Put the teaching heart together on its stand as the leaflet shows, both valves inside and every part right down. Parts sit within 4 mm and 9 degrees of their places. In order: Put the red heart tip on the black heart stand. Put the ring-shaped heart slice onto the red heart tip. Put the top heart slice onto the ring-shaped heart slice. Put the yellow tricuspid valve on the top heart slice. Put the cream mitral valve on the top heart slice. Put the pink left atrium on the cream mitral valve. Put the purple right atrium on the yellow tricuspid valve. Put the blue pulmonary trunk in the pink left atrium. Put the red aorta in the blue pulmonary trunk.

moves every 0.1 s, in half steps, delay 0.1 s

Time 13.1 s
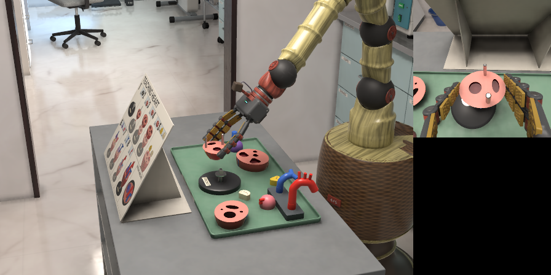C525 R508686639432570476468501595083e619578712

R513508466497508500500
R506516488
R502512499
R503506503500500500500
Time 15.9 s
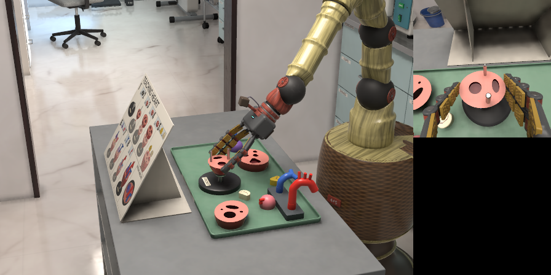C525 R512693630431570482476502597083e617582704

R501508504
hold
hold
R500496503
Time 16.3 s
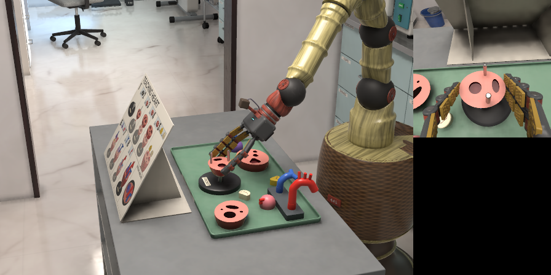C525 R512695630430569482476502597083e616583704

hold
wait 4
R501498502500500500514
hold
hold
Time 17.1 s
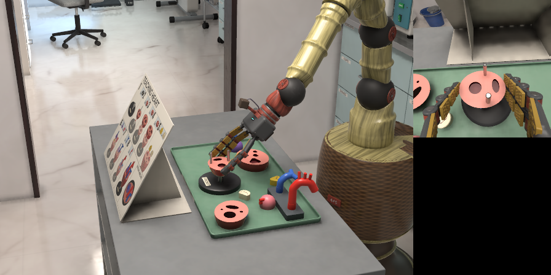C525 R512695630430570482476502597083e616583704

hold
hold
hold
hold
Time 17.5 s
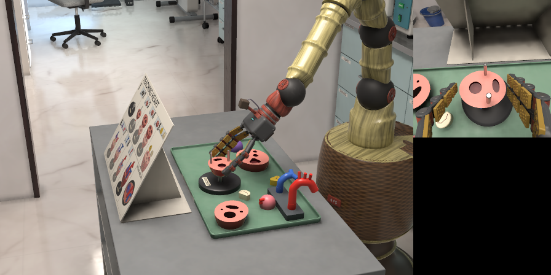C525 R512695630431570482476501597098e616583704

R501496504
hold
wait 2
R505472503
R510446500500498500512
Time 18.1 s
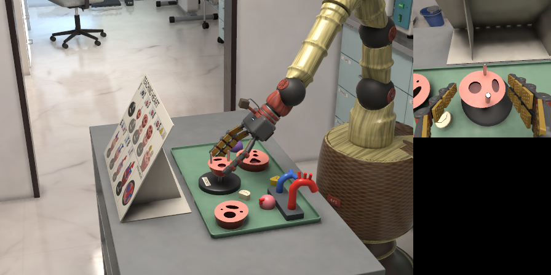C525 R512695631431570482476501597097e616583704

R515428480498486504500
R517436461498474507500
R512456449499468508500
R510474446498466507500
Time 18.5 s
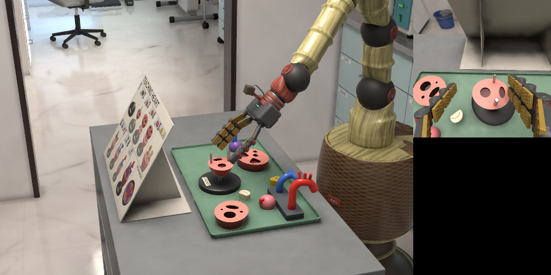C525 R514683627431568475468501595098e621579708

R508488447495466507500
R509492451494468508500
R510494461495474507500
R508494468497478505500
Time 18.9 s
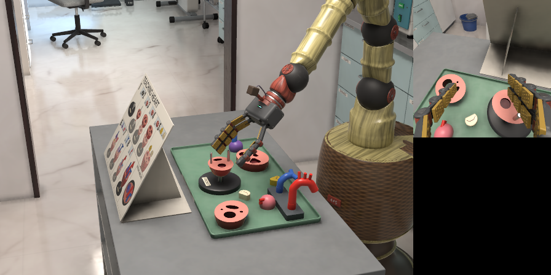C525 R516680614435563457445501584099e621580709

R506498467495476504500
R508504460494474505500
R510510456494470505500
R512516451494468505500
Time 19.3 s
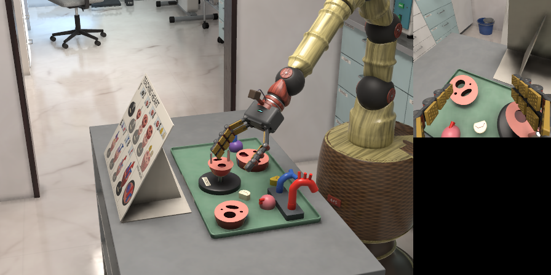C525 R518681606441559445432500573110e621585709

R511526453492468506500
R510534456492470506500
R511536466494474505500
R507530474494480502500
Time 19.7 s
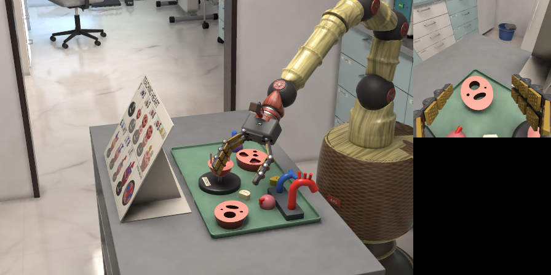C525 R520687596452555431418500557110e620600709

R504520486
R502510496
R501498502498498501500
hold
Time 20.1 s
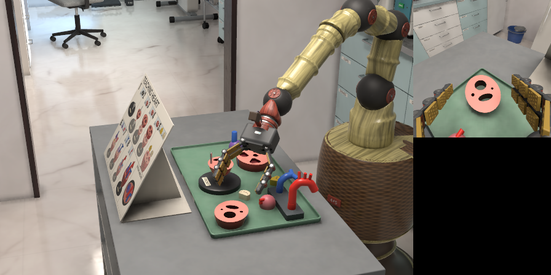C525 R521691593457553427414500552110e618608709

R500496503
hold
hold
R492512491
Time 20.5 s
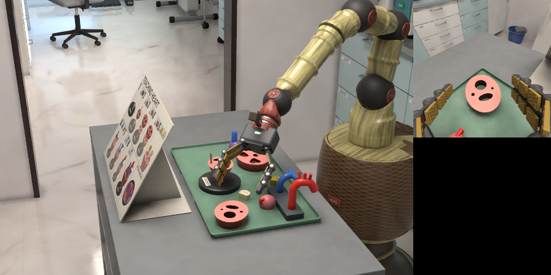C525 R521691593457553427414500551110e618609709

R486528480
R483544473
R484544474497502500500
R489538480
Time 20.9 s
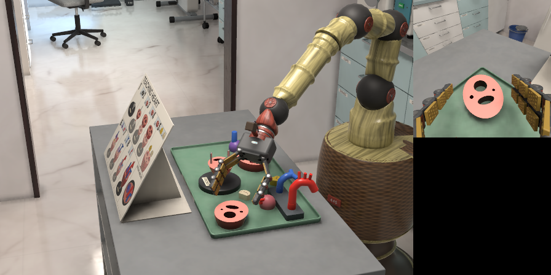C525 R518696589457553427414500551110e615613705

R495532491498500501500
R499526498
R501524502
R501514502
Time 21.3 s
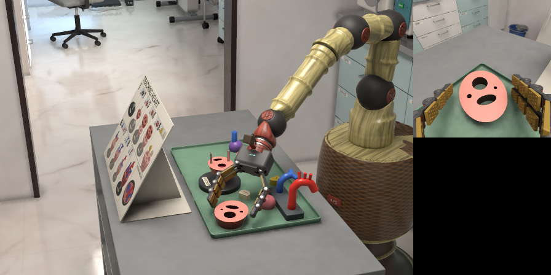C525 R517705586457553427414500551110e613620703

hold
hold
R500494503500500500471
hold
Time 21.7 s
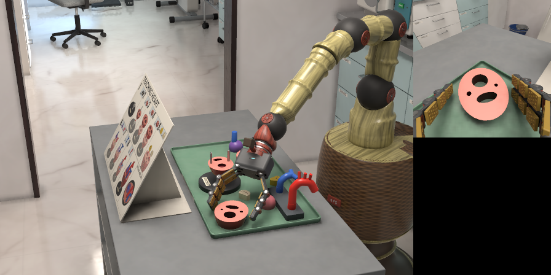C525 R517706586457553427414500551110e613623702

hold
hold
hold
hold
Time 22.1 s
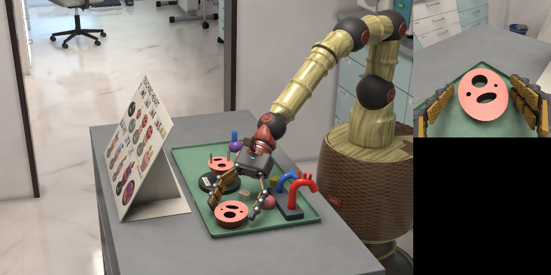C525 R517706586457553427414500551102e613622702

hold
hold
hold
hold
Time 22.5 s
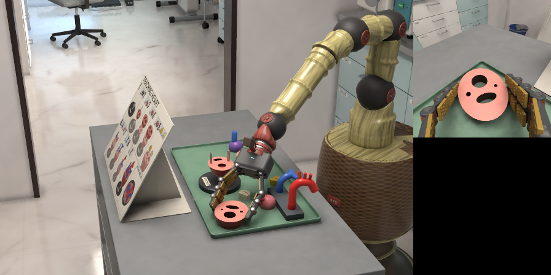C525 R517706586457553427414500551088e613622702

hold
R501498502498500501490
hold
hold
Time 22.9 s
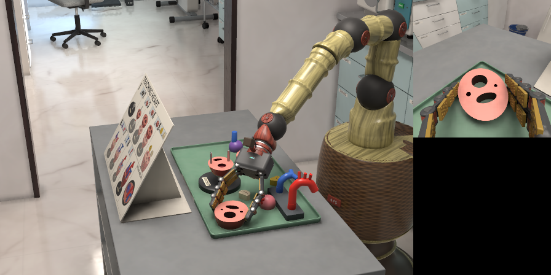C525 R517706586456552427414500551088e613623702

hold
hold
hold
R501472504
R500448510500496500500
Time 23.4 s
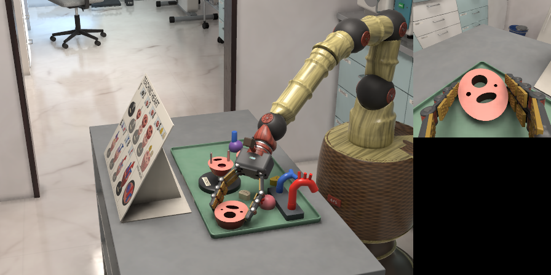C525 R517706586457552427414500551088e613623703

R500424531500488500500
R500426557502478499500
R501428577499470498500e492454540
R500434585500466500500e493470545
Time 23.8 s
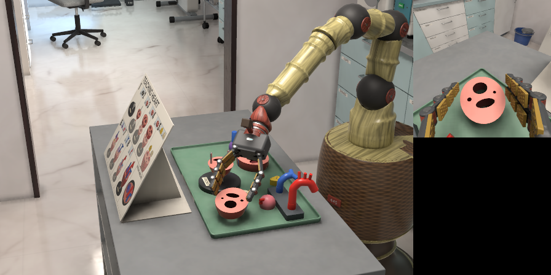C525 R517693593464552423409500542089e614613707

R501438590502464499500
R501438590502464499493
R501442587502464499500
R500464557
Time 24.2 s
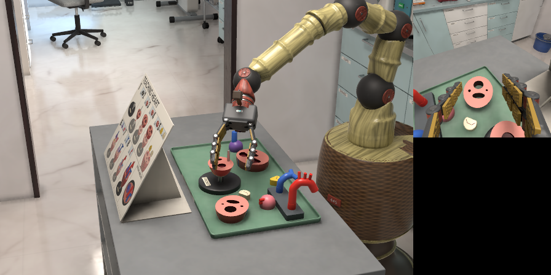C525 R517682608481552417403500522078e613607716

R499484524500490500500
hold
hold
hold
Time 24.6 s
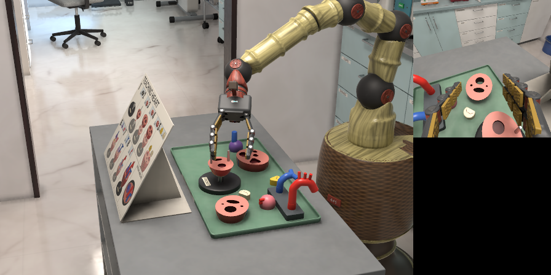C525 R517678615489552415401499512080e611606718

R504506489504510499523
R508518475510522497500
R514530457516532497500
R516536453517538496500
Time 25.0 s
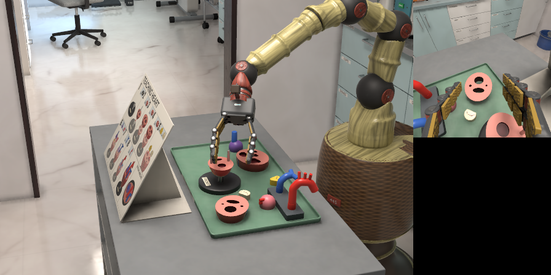C525 R518681611482556419402500521080e613605717

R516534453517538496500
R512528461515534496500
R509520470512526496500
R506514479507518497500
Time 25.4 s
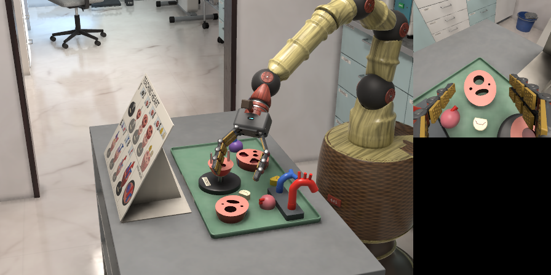C525 R520687603467565431409500543102e616600711

R506506488503510497500
R503500495
hold
hold
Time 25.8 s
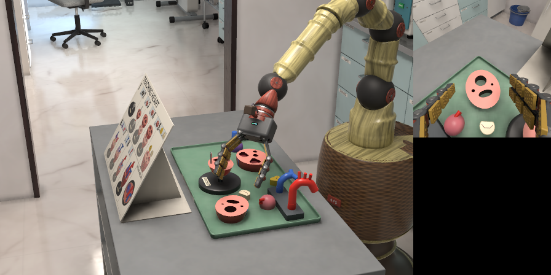C525 R521690599463568436414500550103e615596707

R501498502
hold
hold
R494512492
R488530482
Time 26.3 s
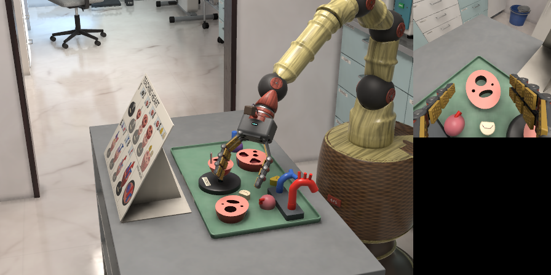C525 R521690599463568436413500550103e615597707

R484546474
R484548474
R489540483498502501500
R497534493
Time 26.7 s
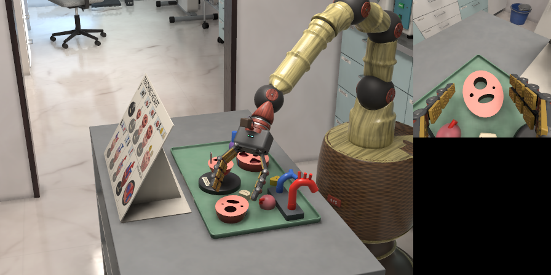C525 R518698594463568436413500550103e610602702

R499526498
R501524502
R500514503
hold
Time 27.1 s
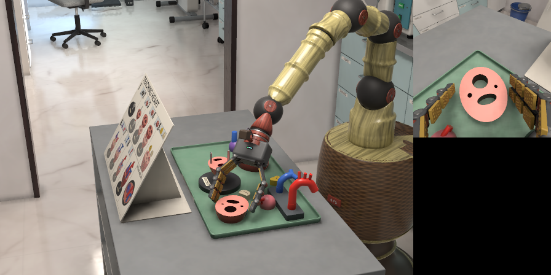C525 R518705593462567436414500551103e609607700

hold
R500496503498500501477
hold
hold
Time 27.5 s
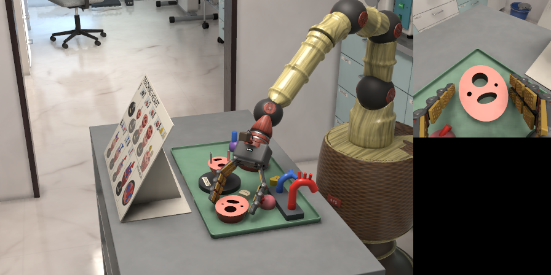C525 R518706593462567436414500551103e609608700

hold
hold
hold
hold
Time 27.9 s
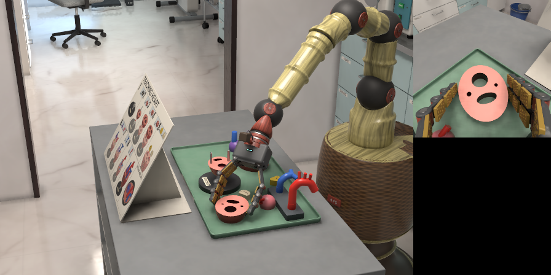C525 R518706593462567436414500551095e609608700

hold
hold
hold
R500496503500500500490
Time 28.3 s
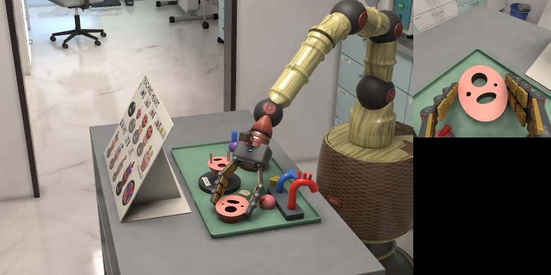C525 R518706593462567436414500551088e609608700

hold
hold
hold
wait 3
R501468504499498498500
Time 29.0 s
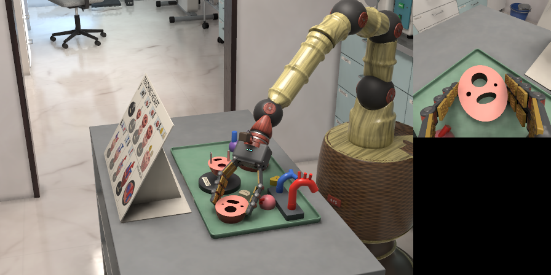C525 R517706593462567436414500551088e609608700

R499440511500494500500
R495418532500484500500
R491418556500472500500
R485418574500462500500
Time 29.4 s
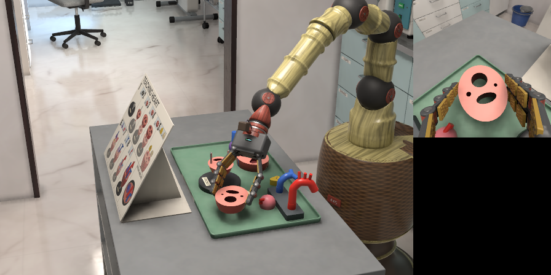C525 R517697595465567435412500547088e610603703

R483418584500456500500
R484424585502456499500
R486426581500458500500
R491440564500466500500
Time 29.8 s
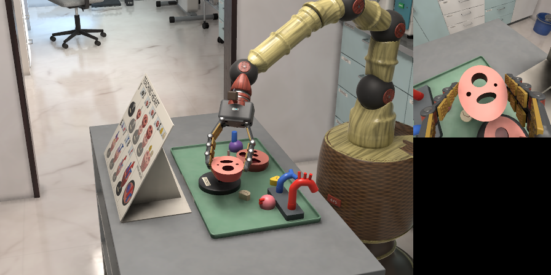C525 R514682610484567427402499521088e609600713

R494456549500474500500
R496474529
R498484517
R501488507
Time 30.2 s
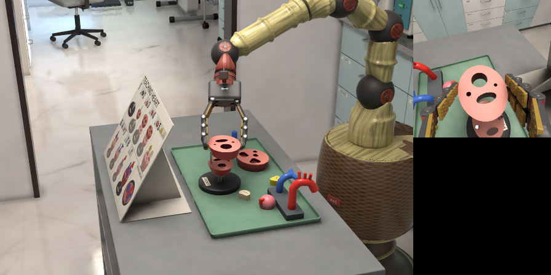C525 R512673620497567426400499502088e605599716

R502490506
Re493514498
hold
hold
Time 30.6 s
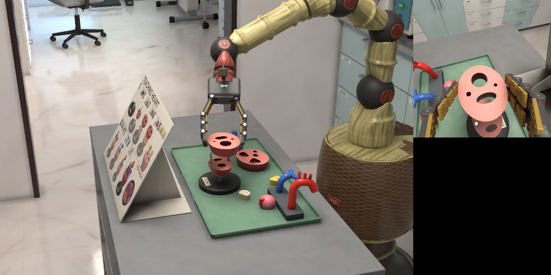C525 R512672621497567426400499502088e605599717

hold
hold
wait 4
R497496528499498498500
R492500553
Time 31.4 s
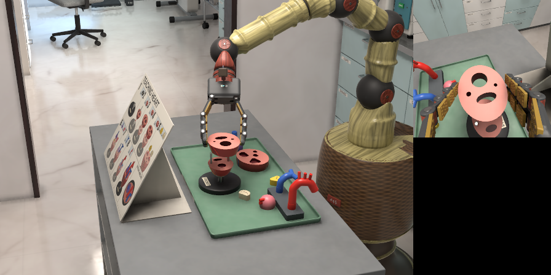C525 R512672621498567426400499502088e605599717

R490508560
R493518545
R496522524
R501516507
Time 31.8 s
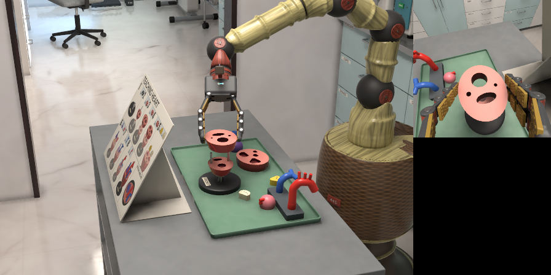C525 R510674631499566425400500502088e605599720

R501508502
R504502502
hold
hold
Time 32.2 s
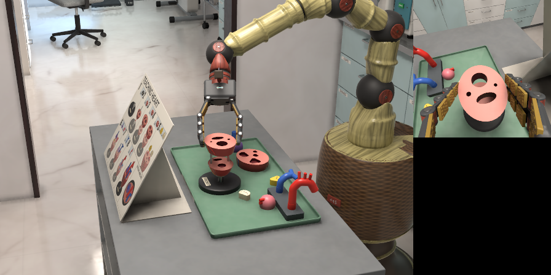C525 R510677632499567426400500501088e604600720

hold
R500498500
R500502500500500503500
R500506503
R503506503
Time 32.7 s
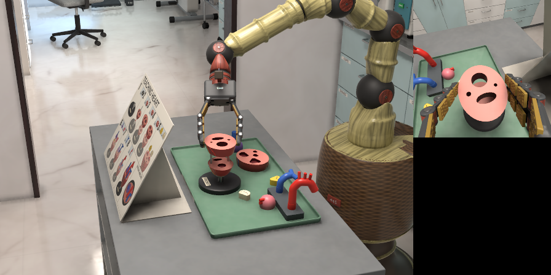C525 R510677632498567426400499501088e604600720

R501504502
R501502502
R501502502
R501504502
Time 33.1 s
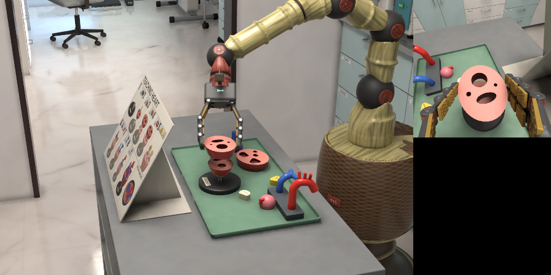C525 R510679632498567426400498501088e604601720

R501506502
R501508502
R501508502
R501508502
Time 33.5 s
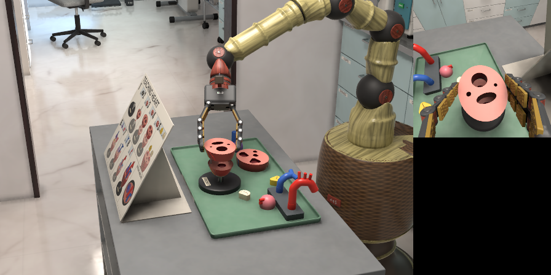C525 R510681632498567426400498501088e604601719

R501508502
R501508502
R501508502
R501508502
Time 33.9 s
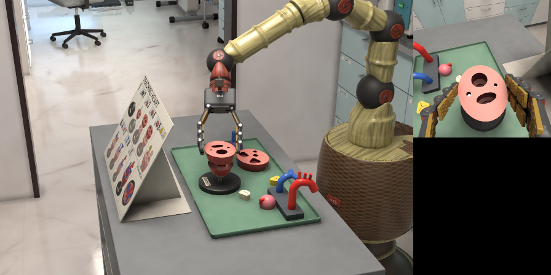C525 R510684632498567426400499501088e603602719

R503508500
R503508500
R501508502
R501508502
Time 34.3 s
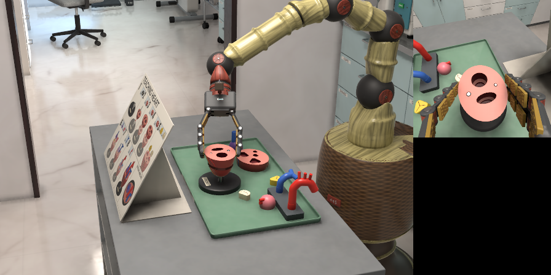C525 R510686632498567426400498502088e602603719

R501508502
R503506500
hold
R501496502
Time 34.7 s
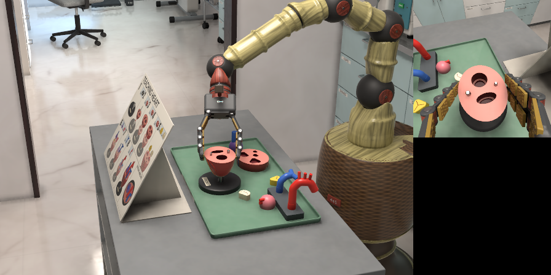C525 R510688632498567425400498501088e602603719

hold
hold
hold
hold
hold
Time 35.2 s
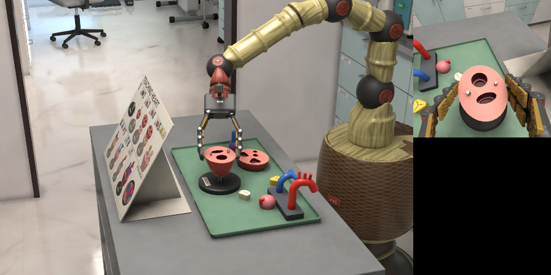C525 R510688632498567426400499502088e602603719

R503498500500500500514
hold
hold
hold
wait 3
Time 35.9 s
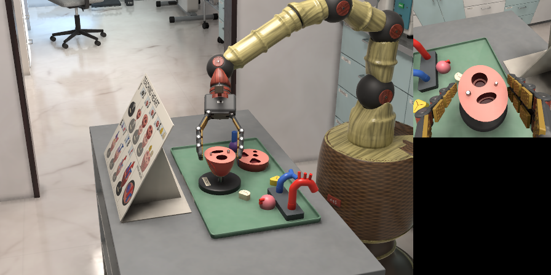C525 R510688632498567426400499502096e602603719

hold
R501496502
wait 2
R501470507
R504448515503498500512
R519448533515490503500
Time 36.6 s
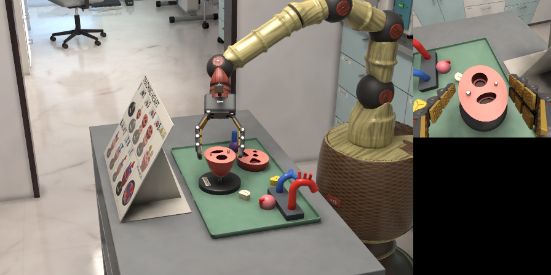C525 R510687632498567426400499502102e602603719

R538476549531480500500
R548496562545472502500
R553508568552468504500
R559514573556464509500
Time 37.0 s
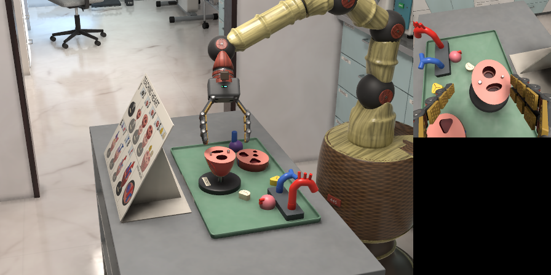C525 R516680641505579439401498490109e606597720

R563516578559462512500
R563522578559462516500
R557526573556464519500
R547530557544470516500
